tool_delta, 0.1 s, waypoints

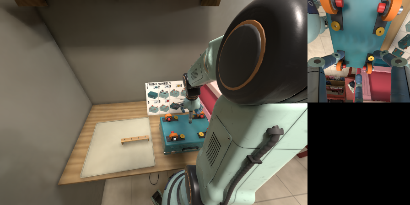R 225 485 398, 21 98 2, 29 -8 96, 80, tips 0 -48 146, 42 24 146, -41 24 147. Base. Camera 757, 0 69 72, 100 0 0

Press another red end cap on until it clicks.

R529504496501501502501t500500501i500500500m500500500 B499500500
